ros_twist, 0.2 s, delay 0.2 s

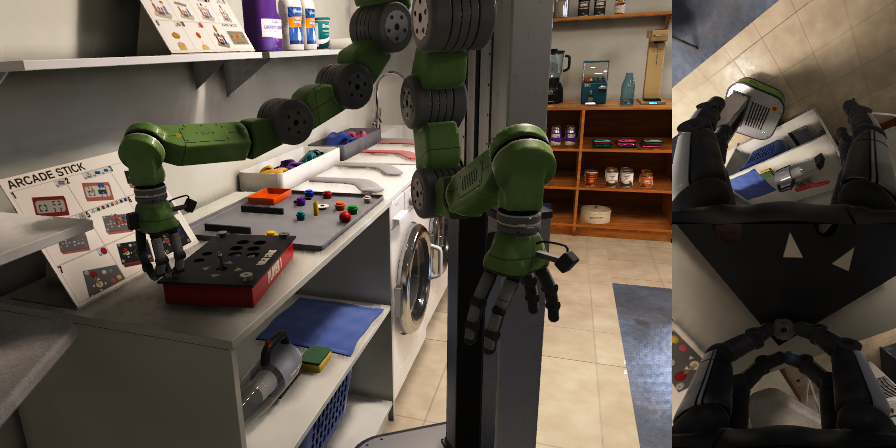R 620 24 73, 0 0 -100, -52 85 0, 19, tips 18 -17 146, 18 18 146, -18 5 142, -18 -6 142. L 86 440 75, 0 0 -100, 92 39 0, 126, tips 18 74 147, 18 -74 147, -18 -74 147, -18 74 147. Base. Camera 498 1123 477, -20 -93 -29, -97 23 -5

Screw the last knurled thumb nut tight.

right_twist: {linear: {x: -0.006, y: -0.039, z: -0.003}, angular: {x: -0.01, y: -0.01, z: -2.16}}
right_gripper: {position: 0.004}
right_thumb: {thumb_x: 0.000, thumb_y: 0.000, thumb_z: 0.000}
right_index: {index_x: 0.000, index_y: 0.000, index_z: 0.000}
right_middle: {middle_x: 0.000, middle_y: 0.000, middle_z: 0.000}
right_ring: {ring_x: 0.000, ring_y: 0.000, ring_z: 0.000}
left_twist: {linear: {x: 0.000, y: 0.000, z: 0.000}, angular: {x: 0.00, y: 0.00, z: 0.00}}
left_gripper: {position: 0.126}
left_thumb: {thumb_x: 0.000, thumb_y: 0.000, thumb_z: 0.000}
left_index: {index_x: 0.000, index_y: 0.000, index_z: 0.000}
left_middle: {middle_x: 0.000, middle_y: 0.000, middle_z: 0.000}
left_ring: {ring_x: 0.000, ring_y: 0.000, ring_z: 0.000}
cmd_vel: {linear: {x: 0.000, y: 0.000}, angular: {z: 0.00}}
